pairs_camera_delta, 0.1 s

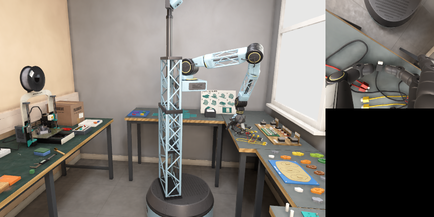R 659 213 1968, -2 96 27, -38 -26 89, 25, tips 0 -26 158, 30 107 170, 0 22 160, -30 106 171. Base. Camera 635, 0 -98 -21

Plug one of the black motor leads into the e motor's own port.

position x=+0 y=+0 z=+0 rotation rx=-1.0 ry=-0.4 rz=-0.2 thumb thumb_x=+0 thumb_y=+1 thumb_z=+0 index index_x=+0 index_y=+14 index_z=-9 middle middle_x=+0 middle_y=+1 middle_z=+0 ring ring_x=+0 ring_y=+19 ring_z=-14
